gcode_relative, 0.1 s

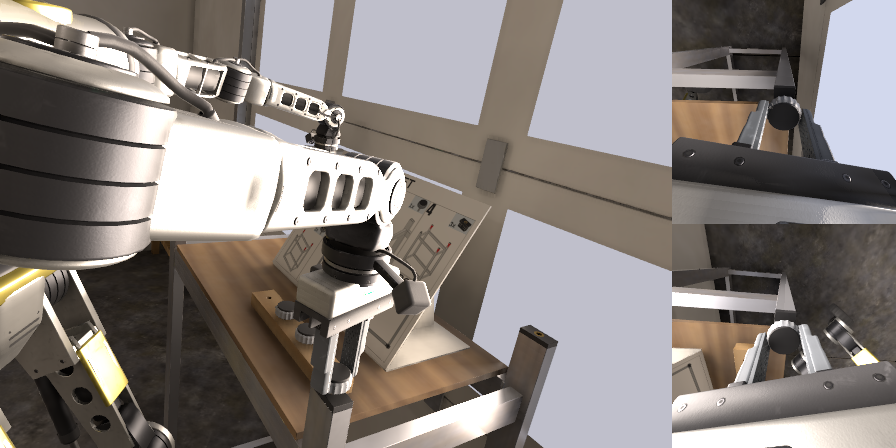R 457 -115 115, 0 -1 -100, -62 -79 1, 37. L 365 682 114, 0 0 -100, 92 38 0, 37. Base. Camera 439 -551 421, -1 95 -30, 99 6 14

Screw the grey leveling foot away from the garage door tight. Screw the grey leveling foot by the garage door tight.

T1 G91 G1 X0.0 Y0.0 Z0.0 A-0.1 B0.0 C-11.6 S26.9
T2 G91 G1 X0.0 Y0.0 Z0.0 A-0.2 B0.0 C-11.6 S27.5
